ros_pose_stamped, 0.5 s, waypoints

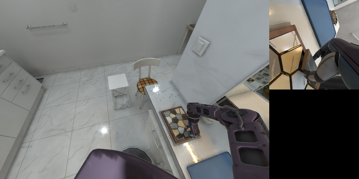R 398 -246 52, -31 23 -92, -63 -77 2, 18, tips 13 18 104, 13 59 105, 5 37 55, -8 36 48, -18 34 44. Base. Camera 120 28 727, 56 25 -79, 41 -91 0
pose: {position: {x: 0.3982, y: -0.2458, z: 0.0517}, orientation: {x: -0.923, y: 0.332, z: 0.185, w: 0.056}}
gripper: {position: 0.0178}
thumb: {thumb_x: 0.0131, thumb_y: 0.0177, thumb_z: 0.1044}
index: {index_x: 0.0126, index_y: 0.0593, index_z: 0.1051}
middle: {middle_x: 0.0055, middle_y: 0.0369, middle_z: 0.0547}
ring: {ring_x: -0.0083, ring_y: 0.0358, ring_z: 0.0483}
little: {little_x: -0.0181, little_y: 0.0341, little_z: 0.0437}
base: {forward: 0.0000, left: 0.0000, turn_left: 0.000}

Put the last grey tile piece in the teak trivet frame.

pose: {position: {x: 0.3963, y: -0.2460, z: 0.0519}, orientation: {x: -0.923, y: 0.330, z: 0.186, w: 0.057}}
gripper: {position: 0.0033}
thumb: {thumb_x: 0.0121, thumb_y: 0.0257, thumb_z: 0.1034}
index: {index_x: 0.0136, index_y: 0.0512, index_z: 0.1036}
middle: {middle_x: 0.0054, middle_y: 0.0369, middle_z: 0.0552}
ring: {ring_x: -0.0084, ring_y: 0.0350, ring_z: 0.0488}
little: {little_x: -0.0178, little_y: 0.0341, little_z: 0.0437}
